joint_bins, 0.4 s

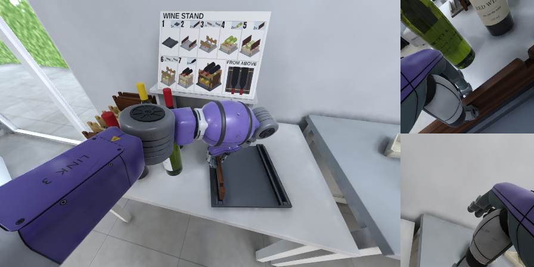R joints 118 102 -56 136 -119 90 -119, 387 -441 395, 32 -22 -92, 76 -52 39, 96, tips 15 -12 123, 21 106 124, 4 106 125, -13 107 122. L joints 107 -12 -99 62 75 -114 159, 478 -67 83, -3 -2 -100, -8 -100 2, 7, tips 16 -35 124, 21 -57 125, 4 -56 126, -12 -55 121. Torso joints 425. Base. Head 0 43. Camera 171 0 512, 73 0 -68, 0 -100 0

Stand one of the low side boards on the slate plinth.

128 127 128 127 127 128 128 255 128 128 128 128 128 128 128 128 128 128 128 128 126 125 126 119 124 132 123 0 128 128 128 128 128 128 128 128 128 128 128 128 128 128 128 128 128 128
